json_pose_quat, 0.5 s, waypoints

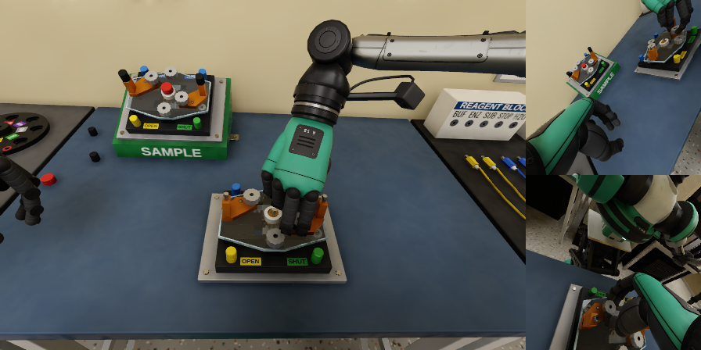R 380 -151 82, -3 2 -100, -81 58 3, 21, tips 15 29 124, 24 65 125, 6 64 125, -10 42 57, -22 42 51. L 428 205 109, 0 0 -100, -77 64 0, 21, tips 15 -28 125, 24 -65 126, 6 -64 126, -10 -40 66, -22 -39 60. Base. Head -16 32. Camera 176 -24 379, 69 -23 -69, -26 -96 6
{"right": {"position": [0.380, -0.151, 0.082], "rotation": [0.008, 0.458, -0.889, -0.015], "gripper": 0.021, "thumb": [0.015, 0.029, 0.124], "index": [0.024, 0.065, 0.125], "middle": [0.006, 0.064, 0.125], "ring": [-0.010, 0.042, 0.057], "little": [-0.022, 0.042, 0.051]}, "left": {"position": [0.428, 0.205, 0.109], "rotation": [0.001, 0.425, -0.905, -0.002], "gripper": 0.021, "thumb": [0.015, -0.028, 0.125], "index": [0.024, -0.065, 0.126], "middle": [0.006, -0.064, 0.126], "ring": [-0.010, -0.040, 0.066], "little": [-0.022, -0.039, 0.060]}, "base": [0.000, 0.000, 0.000], "head": [-0.273, 0.558]}

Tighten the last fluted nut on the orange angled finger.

{"right": {"position": [0.380, -0.150, 0.081], "rotation": [0.012, 0.705, -0.709, -0.012], "gripper": 0.029, "thumb": [0.015, 0.024, 0.124], "index": [0.024, 0.069, 0.125], "middle": [0.006, 0.068, 0.125], "ring": [-0.010, 0.041, 0.057], "little": [-0.022, 0.041, 0.053]}, "left": {"little": [-0.021, -0.039, 0.060]}, "head": [-0.275, 0.556]}
